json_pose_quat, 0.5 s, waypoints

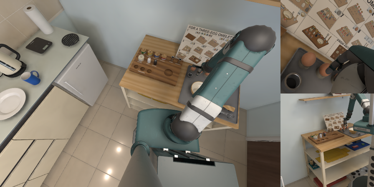R 559 -267 971, 0 0 -100, 87 -50 0, 38, tips 16 10 124, 15 83 126, 6 44 74. Base. Camera -2 178 1727, 39 4 -92, 10 -100 0
{"arm": {"position": [0.559, -0.267, 0.971], "rotation": [0.002, -0.866, -0.500, -0.002], "gripper": 0.038, "thumb": [0.016, 0.010, 0.124], "index": [0.015, 0.083, 0.126], "middle": [0.006, 0.044, 0.074]}, "base": [0.000, 0.000, 0.000]}

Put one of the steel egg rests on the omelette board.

{"arm": {"position": [0.504, -0.429, 0.956], "rotation": [-0.002, -0.925, -0.381, 0.000]}}
